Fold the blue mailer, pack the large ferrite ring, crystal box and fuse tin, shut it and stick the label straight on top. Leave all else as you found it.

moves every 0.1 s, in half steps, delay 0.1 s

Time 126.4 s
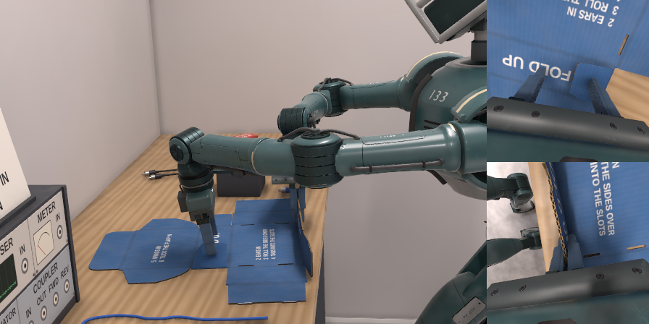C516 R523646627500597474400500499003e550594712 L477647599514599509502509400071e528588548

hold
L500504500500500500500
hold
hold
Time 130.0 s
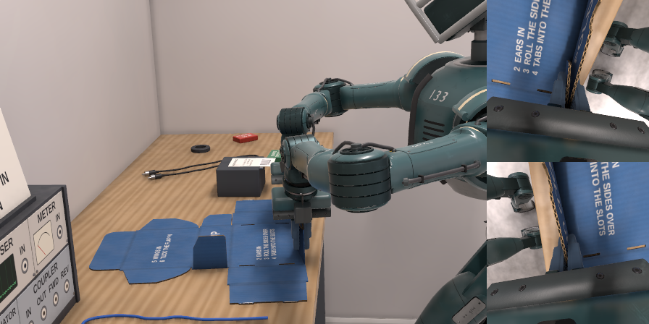C516 R523646627501597474400500499003e550594712 L522645591499597525600501503009e540583505

R499498496500500502512
R498496502500500502527
R492498527
R486500557500500500529
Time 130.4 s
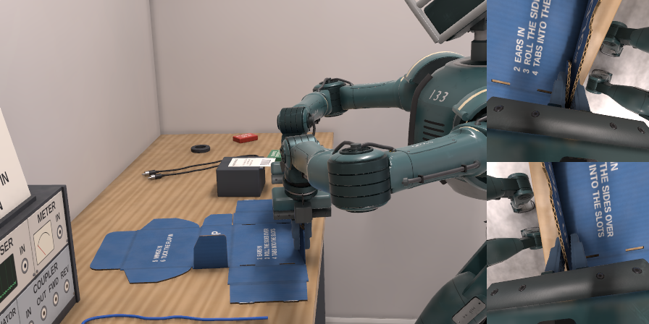C516 R523645627500597474400500498020e551594713 L523645592499597525600500503009e540583505

R484500571
R482500571500500500526
R476500560
R468500547500500500518
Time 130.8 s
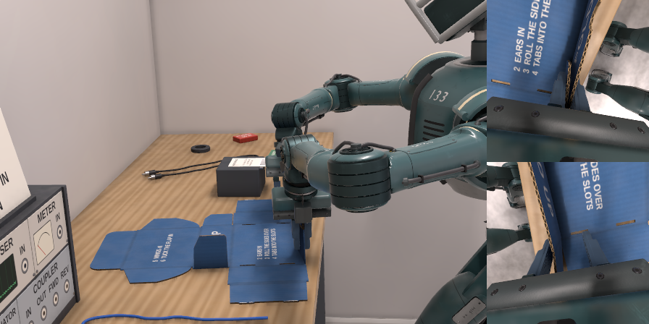C516 R519645642500596474400500499056e560593721 L523645592499597526600500503009e540583505

R457500524
R446500506e477494483
R444498488
R446498473
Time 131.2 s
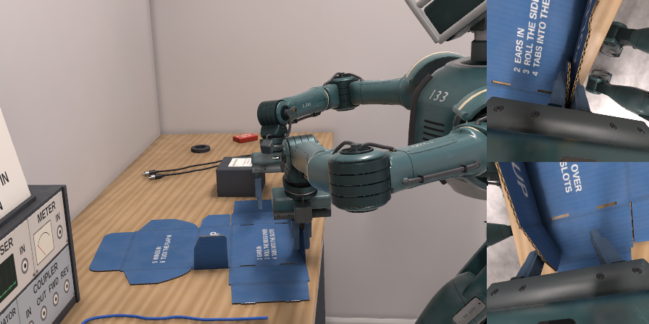C516 R509645646501596474400500498071e556592718 L522645592499597526600500504009e540583505

R455498456
R468498446
R488500441 L502500502502504500500
R505500439
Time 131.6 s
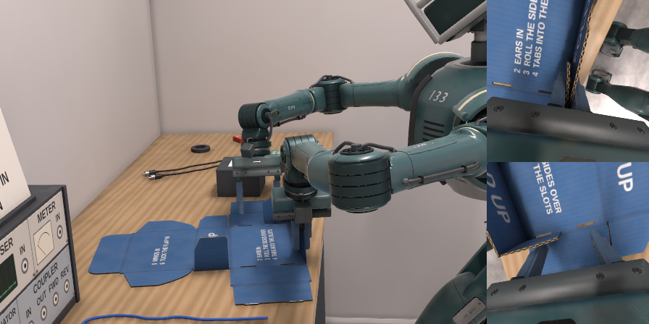C516 R501645636501597474400500498070e547593709 L523645591499597525600500503009e540583505

R522500444
R536500452
R540502468
R536502481
